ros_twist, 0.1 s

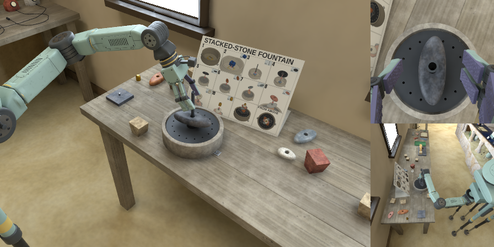R 747 -346 191, 18 -47 -87, -93 -36 -1, 80. Base. Camera 123 -852 785, 57 49 -66, 65 -76 0

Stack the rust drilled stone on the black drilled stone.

twist: {linear: {x: 0.038, y: 0.079, z: 0.165}, angular: {x: -0.05, y: 0.00, z: 0.26}}
gripper: {position: 0.077}
cmd_vel: {linear: {x: 0.000, y: 0.000}, angular: {z: 0.00}}
